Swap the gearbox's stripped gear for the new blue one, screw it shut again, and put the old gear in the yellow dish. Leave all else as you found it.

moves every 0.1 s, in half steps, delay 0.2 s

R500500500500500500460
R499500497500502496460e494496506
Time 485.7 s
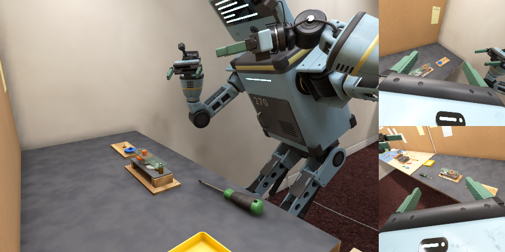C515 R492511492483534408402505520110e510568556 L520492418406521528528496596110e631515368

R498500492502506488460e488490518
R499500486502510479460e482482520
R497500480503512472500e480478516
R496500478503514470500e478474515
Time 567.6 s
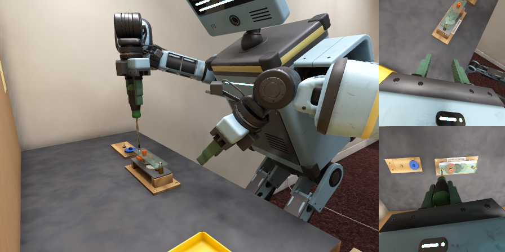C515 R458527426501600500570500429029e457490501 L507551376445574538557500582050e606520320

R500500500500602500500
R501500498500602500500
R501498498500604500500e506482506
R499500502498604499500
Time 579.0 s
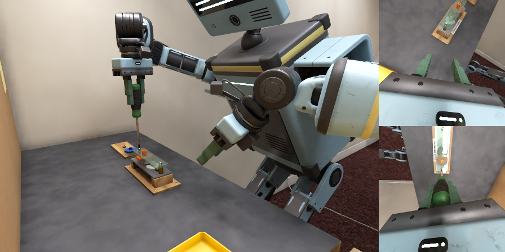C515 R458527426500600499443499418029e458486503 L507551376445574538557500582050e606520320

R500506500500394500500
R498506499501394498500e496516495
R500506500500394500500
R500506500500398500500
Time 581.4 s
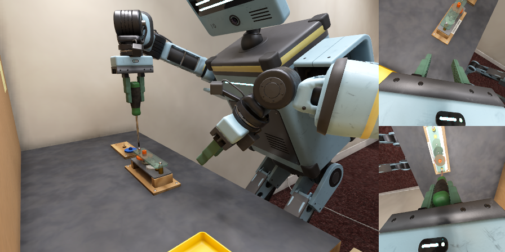C515 R458525426500600499409500458029e461479503 L507551376445574538557500582050e606520320

R498500499500606500500
R500498500500604500500
R499498502500604500500
R502500501499604502500e513474502
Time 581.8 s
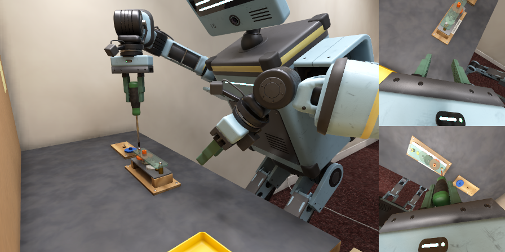C515 R458526426500600499404500527029e462476503 L507551376445574538557500582050e606520320

R500500500500604500500
R501498498500604500500
R500500500500604500500e518474498
R500500500500604500500
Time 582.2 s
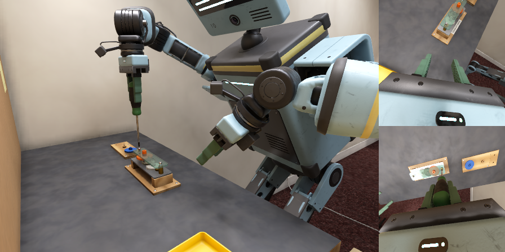C515 R458525426499600500452500587029e465471503 L507551376445574538557500582050e606520320

R500498500500604500500
R500498500500604500500
R500500500500602500500e521472497
R500500500500596500500
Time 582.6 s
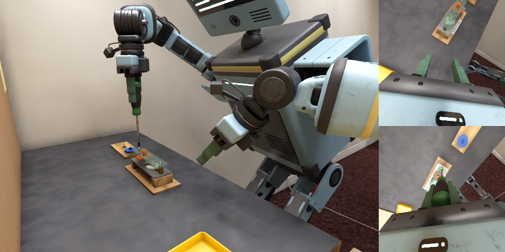C515 R458525426499600500529500596029e469466502 L507551376445574538557500582050e606520320

R500498500500560500500e506492502
R500500500500522500500
R499500502
hold
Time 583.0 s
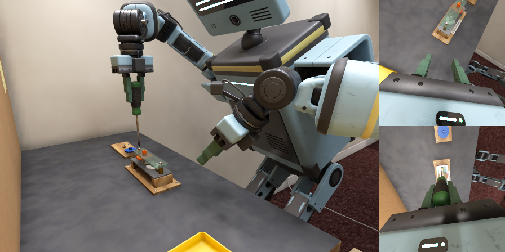C515 R458525426500600501576500565029e472462501 L507551375445574538557500582050e606520320

R500500500
R502508501
R502516501500496500500e487518506
R500514500500460500500e466546511
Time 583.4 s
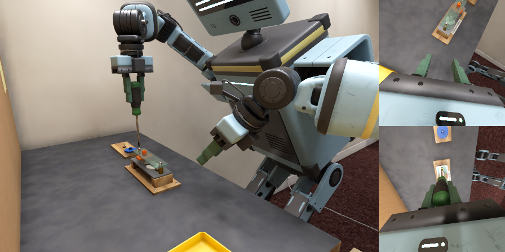C515 R458526426500600501576500565029e472462501 L507551376445574538557500582050e606520320

R502506501500420500500e462552511
R497504501499400497500
R496504502499394497500
R500504500500394500500
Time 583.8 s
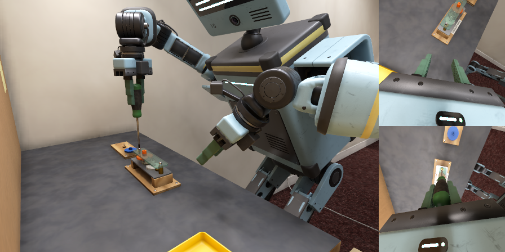C515 R458527426499600500545500589029e466469503 L507551376445574538557500582050e606520320

R500504500500394500500
R500506500500394500500
R500506500500394500500e491520503
R500506500500396500500
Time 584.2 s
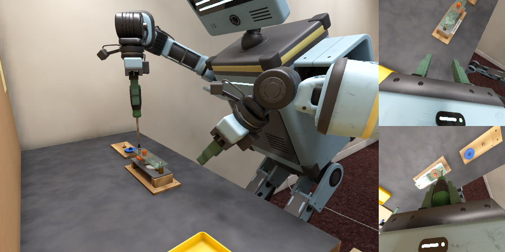C515 R458527426499600499467500594029e463475503 L507551376445574538557500582050e606520320

R500506500500394500500
R500506500500394500500e493514503
R500506500500394500500
R500506500500394500500
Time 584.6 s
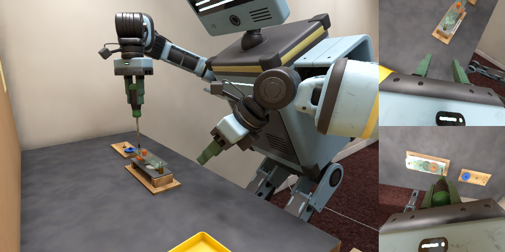C515 R458527426500600499406500533029e460480504 L507551376445574538557500582050e606520320

R500506500500392500500e493518500
R500506500500394500500
R500506500500394500500
R502506501500394500500
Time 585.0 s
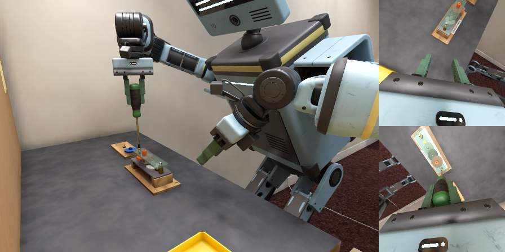C515 R458527426500600499407499464029e459483503 L507551376445574538557500582050e606520320

R502506501500394500500
R498506499501394498500e496514495
R498506499501394498500
R502506501500394500500
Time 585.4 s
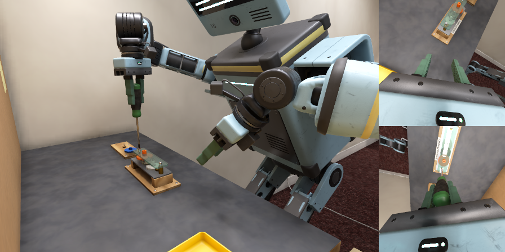C515 R458527426500600499469499405029e458487503 L507551376445574538557500582050e606520320

R502506501500394500500
R498506499501394498500
R498506499501398498500e499504497
R502506501500434500500
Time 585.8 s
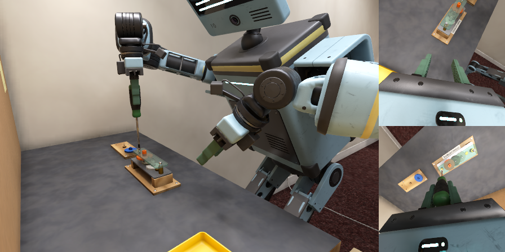C515 R458527427500600499538499407029e457490502 L507551376445574538557500582050e606520320

R502506501500474500500
hold
hold
R500496500
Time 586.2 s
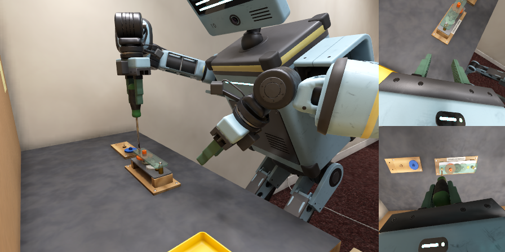C515 R458527427500600500571499429029e457490502 L507551376445574538557500582050e606520320

R500490500501508498500
R503488499500544500500
R500494500500584500500e506478502
R500498500500600500500
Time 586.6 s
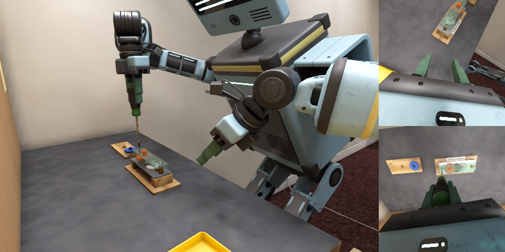C515 R458525426501600500560499420029e457489501 L507551376445574538557500582050e606520320

R501498498500602500500
R501500498500604500500
R501500498500604500500
R500500500500604500500e507480504
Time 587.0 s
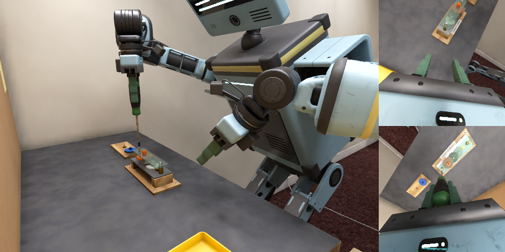C515 R458525426501600500496500400029e458486502 L507551376445574538557500582050e606520320

R499500502498604499500
R499498502498604499500
R500500500500604500500e508480503
R500500500500606500500
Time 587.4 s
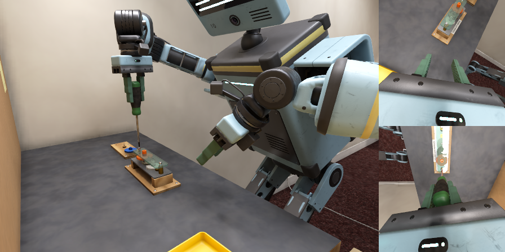C515 R458525426501600499426500433029e459482503 L507551376445574538557500582050e606520320

R498498499500604500500
R500498500500604500500e512476501
R501500498500604500500
R500500500500606500500
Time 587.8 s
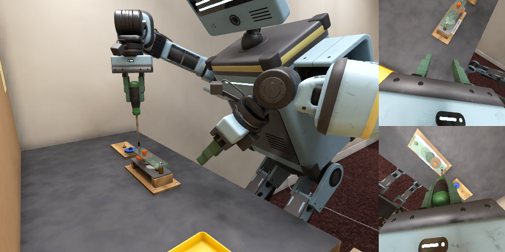C515 R458525426500600499400500506029e461478504 L507551376445574538557500582050e606520320

R500498500500604500500e513476499
R500498500500604500500
R498498499500604500500
R500500500500604500500e516476498
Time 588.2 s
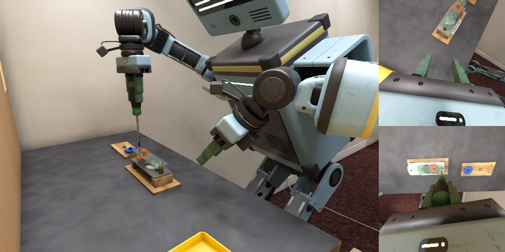C515 R458525426499600500443500582029e465472503 L507551376445574538557500582050e606520320

R500500500500604500500
R502500501500604500500
R500500500500606500500e521472497
R500498500500604500500
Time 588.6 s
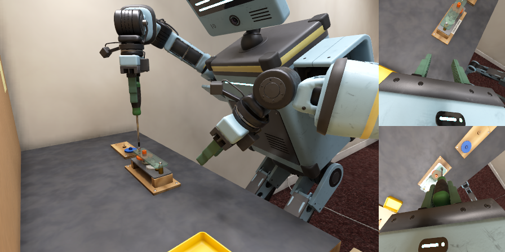C515 R458525426499600500509500600029e467468503 L507551376445574538557500582050e606520320

R500498500500596500500
R500498500500560500500
R500500500500522500500
hold
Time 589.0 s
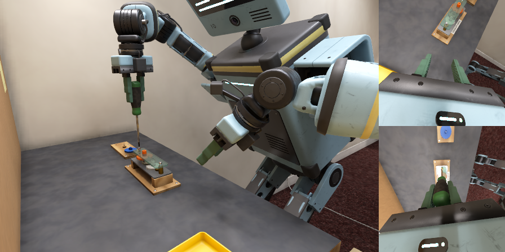C515 R458525426500600501575500566029e472462501 L507551376445574538557500582050e606520320

hold
R502508501
R502516501500492500500e487516506
R500512500500456500500e465546510
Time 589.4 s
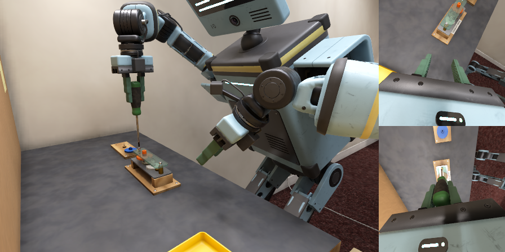C515 R458526426500600501576500565029e472462501 L507551376445574538557500582050e606520320

R502506501500418500500e462552511
R496506502499400497500
R500506500501396498500
R499506502500394500500
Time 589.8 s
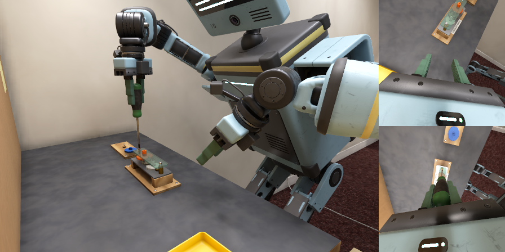C515 R458527426499600500534500594029e465471503 L507551376445574538557500582050e606520320

R499506502500394500500
R498506499501396498500e489522502
R499506497503394499500
R500506500500394500500
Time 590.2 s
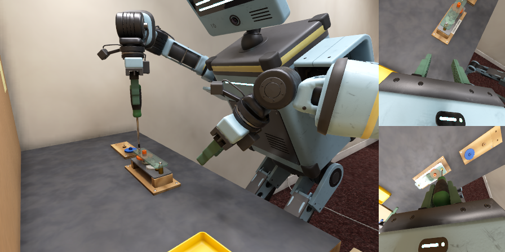C515 R458527426499600499457500590029e462476504 L507551376445574538557500582050e606520320

R502506501500396500500
R502506501500396500500e492518502
R498506499501394498500e497508501
R498506499501394498500
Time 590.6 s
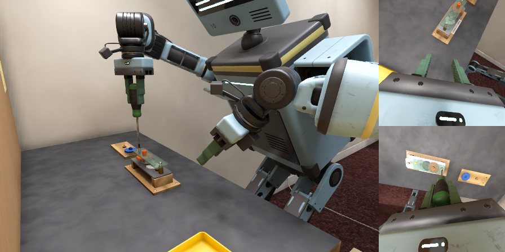C515 R459527426499600499405499533029e460480503 L507551376445574538557500582050e606520320

R502506501500394500500
R502506501500394500500
R498506499501394498500
R498506499501396498500e494516494
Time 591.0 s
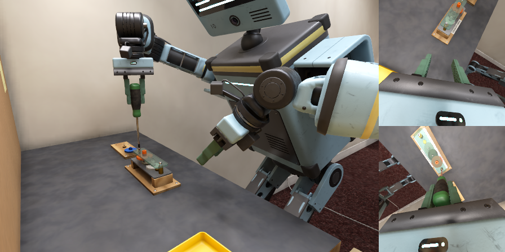C515 R459527426499600499411499455029e459483503 L507551376445574538557500582050e606520320

R502506501500402500500
R502506501500438500500
hold
R498506499501496498500
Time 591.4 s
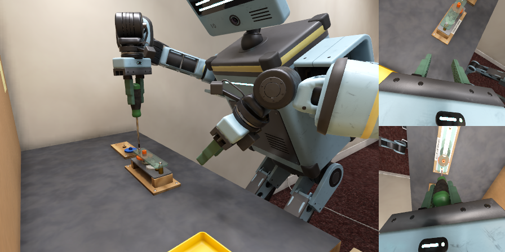C515 R459527426500600499456499410029e458486503 L507551376445574538557500582050e606520320

hold
R500506500
R500504500 L497500501498500499472
R500496500 L487500508494504494500
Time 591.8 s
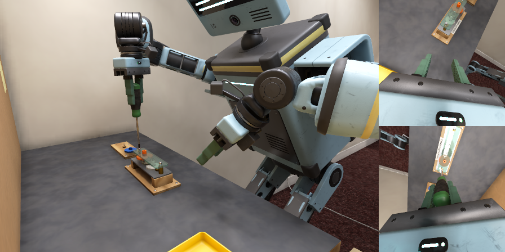C515 R458527426500600499458500409029e458486502 L507551376445574538557500582050e606520320

R502484501500500500500 L475502517489506491500
R502466504496500502500 L462504525484510485500
R504454508493500507500 L453504531480514480500
R491444503491500511500 L448502535477514477500
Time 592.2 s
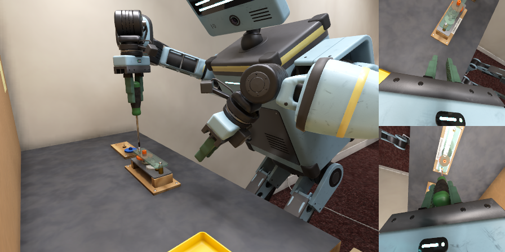C515 R459523427500600498458498409029e459485503 L502552379453581535561501579022e591524319

R476436496488500514500 L447502537475514476500
R462438489488500514500 L446502534475514476500
R454444486487500516500 L446502534477514477500
R448448485486500514500 L448502535477514477500
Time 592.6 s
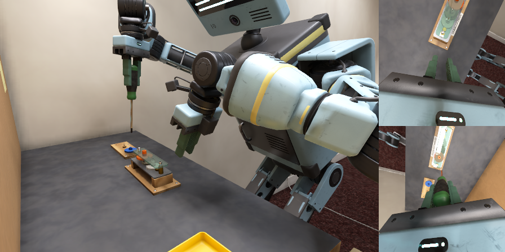C515 R454510426490599490458487410029e461479505 L490552387472593524570503571022e560526325

R445448485486500514500 L451502535477514477500e400470556
R447448482487502516500 L457510529477516480500e414466558
R449452483487502516500 L468518520479514481500e436470549
R453456483487500516500 L484520509484510485500e462480532
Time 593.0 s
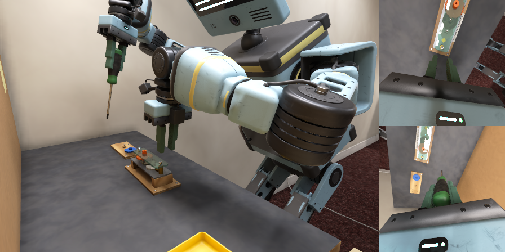C515 R442499422479596480460473412029e462475504 L480554395491599509579501562022e537520337

R457460486488500514500 L493520503489506491500e483486515
R466470490492500509500 L500516500e495492504
R477480495494500506500 L500506500498500499500
R491490496497500505500
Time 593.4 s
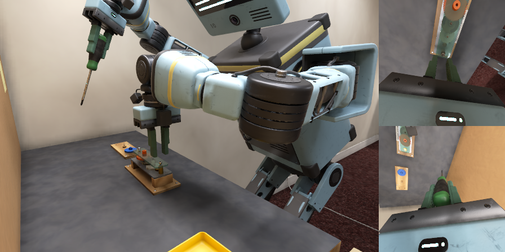C515 R433490419471592473463463415029e464473502 L477558396500600500582500558022e532516342

R497496498
hold
hold
hold
L504510501
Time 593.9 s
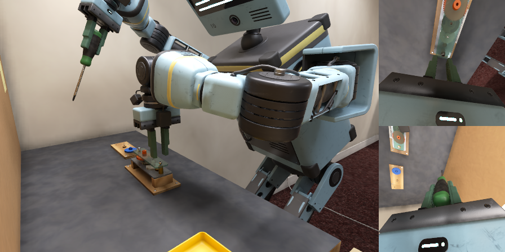C515 R431489419469591471464461415029e464473502 L477558396500600500582500558022e532516342

L506520502
L503520502
R500498500 L500516500
L500510500
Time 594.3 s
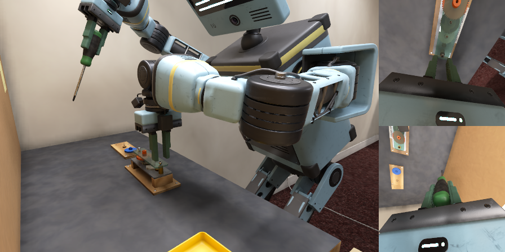C515 R432489419469591471464461415029e464473502 L478561396500600500582500558022e532517342

hold
hold
L500502500
L500506500
L500508500
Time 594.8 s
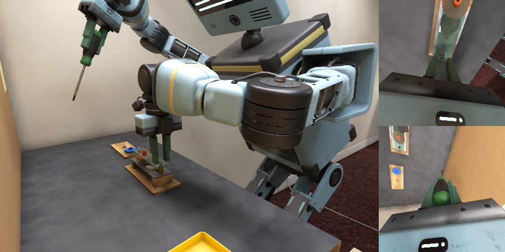C515 R432489419469591471464461415029e464473502 L478562396500600500582500558022e532518342

L500510500
R500500500 L500512500
L500512500
L500500500
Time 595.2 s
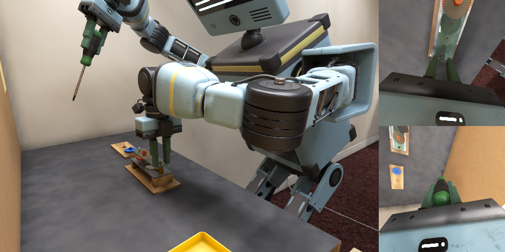C515 R432489419469591471464461415029e464473502 L478564396500600500582500558022e532519342

hold
hold
hold
hold
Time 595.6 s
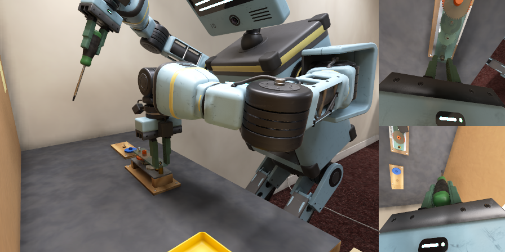C515 R432489419469591471464461415029e464473502 L478564396500600500582500558022e532519342

hold
L500498500
L500496500
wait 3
L500500500500500500478
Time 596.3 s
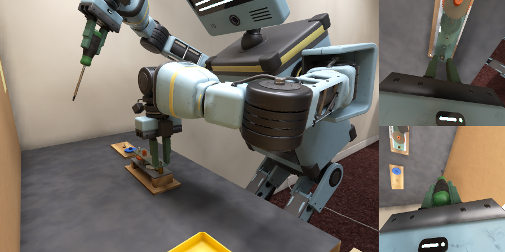C515 R432489419469591471464461415029e464473502 L478564396500600500582500558022e532519342

hold
hold
hold
hold
hold
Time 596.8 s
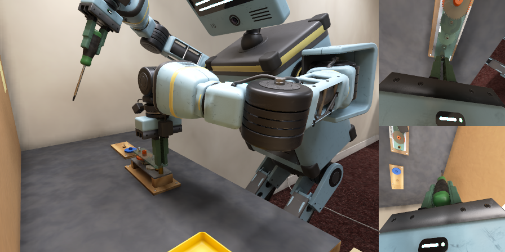C515 R432489419469591471464461415029e464473502 L478564396500600500582500558008e532519342

L502500501500470500500
L502498501500442500500
L502496501500450500500
L502496501500472500500
L500498500500488500500
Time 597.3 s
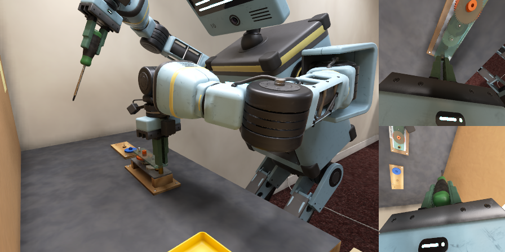C515 R432489419469591471464461415029e464473502 L478563396500600500561500579008e532519342

hold
hold
hold
L502484497500502500500
L507470490500504500500
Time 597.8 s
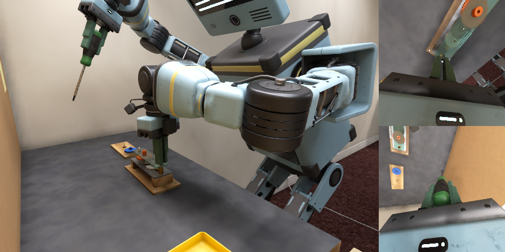C515 R432489419469591471464461415029e464473502 L478563396500600500557500582008e532519342

L521476468500512500500
L538496446500522500500
L541520441500528500500
L532544452501530498500
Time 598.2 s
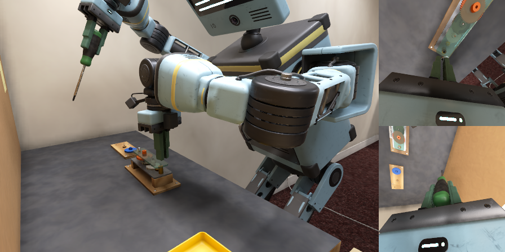C515 R431489419469591471464461415029e464473502 L480559393500600500560500580008e535517339

L518562473501528498500
L506570492500524500500
L500558500500518500500
L500538500500510500500
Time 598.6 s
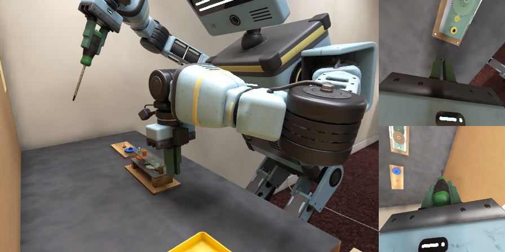C515 R432489419469591471464461415029e464473502 L487567383500600501576499565008e545522332

L500526500
L500522500
L500512500
hold
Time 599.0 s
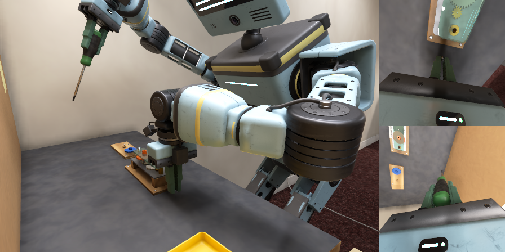C515 R432489419469591471464461415029e464473502 L487578383500600500582500558008e546527332

hold
L500502500500500500514
L500500500
hold
hold
